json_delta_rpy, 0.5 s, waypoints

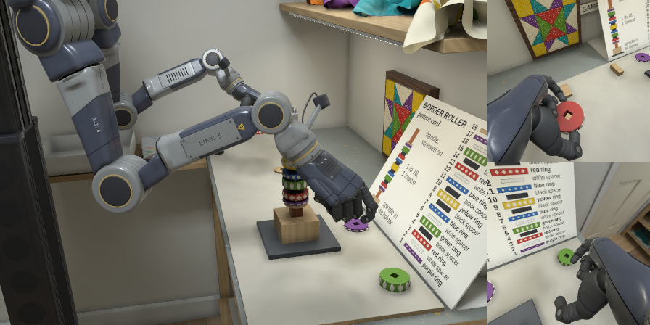R 560 -326 129, 22 31 -93, 65 -76 -10, 40, tips 15 9 116, 15 84 117, 6 43 74, -10 40 66, -21 39 59. L 483 190 141, -4 -46 -89, -100 8 0, 33, tips 15 -13 112, 15 -79 111, 7 -45 63, -10 -42 57, -22 -42 51. Base. Camera 290 -1111 544, 10 93 -35, 99 -13 -5

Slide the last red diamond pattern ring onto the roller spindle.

{"right": {"position": {"x": 51.5, "y": -54.5, "z": -71.4}, "rotation": {"roll": -0.4, "pitch": -8.8, "yaw": -25.7}, "grip": 0.43, "thumb": {"thumb_x": -0.1, "thumb_y": 0.0, "thumb_z": -0.1}, "middle": {"middle_x": 0.0, "middle_y": 0.0, "middle_z": 0.1}, "ring": {"ring_x": 0.0, "ring_y": 0.2, "ring_z": -0.4}, "little": {"little_x": 0.0, "little_y": 0.5, "little_z": -0.7}}, "left": {"position": {"x": 15.9, "y": -170.7, "z": 81.7}, "rotation": {"roll": -0.4, "pitch": 0.1, "yaw": -15.2}, "grip": 0.19, "thumb": {"thumb_x": 0.4, "thumb_y": -5.6, "thumb_z": -0.7}, "index": {"index_x": 1.0, "index_y": 5.3, "index_z": -1.3}, "middle": {"middle_x": 0.0, "middle_y": -0.1, "middle_z": 0.0}, "ring": {"ring_x": -0.1, "ring_y": -0.2, "ring_z": -0.2}, "little": {"little_x": 0.3, "little_y": 0.0, "little_z": -0.1}}}
